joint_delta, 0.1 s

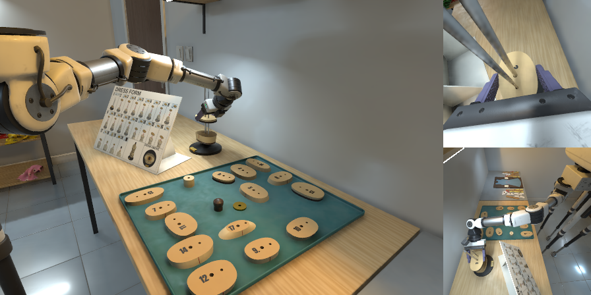R joints -47 98 115 60 -61 -87 70, 852 390 155, -3 77 -64, 100 4 -1, 76. Torso joints 676. Base. Camera 280 -532 447, 54 76 -37, 82 -57 2

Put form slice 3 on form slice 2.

R507467515487517519480496 T498 B500500500
